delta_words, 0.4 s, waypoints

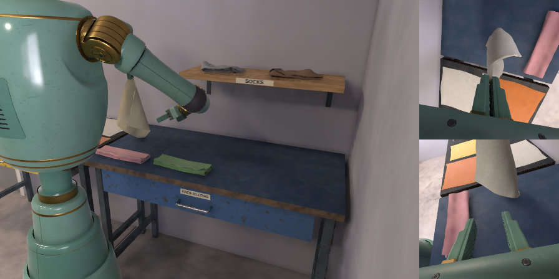R -205 439 1380, -78 50 38, 44 0 90, 39. L -368 272 1500, 6 99 16, -38 17 -91, 3. Base. Camera 1390, 1 36 93, 100 -2 0

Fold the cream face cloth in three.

R tipaway 0 L up 3 near 1 open 1 B500500500
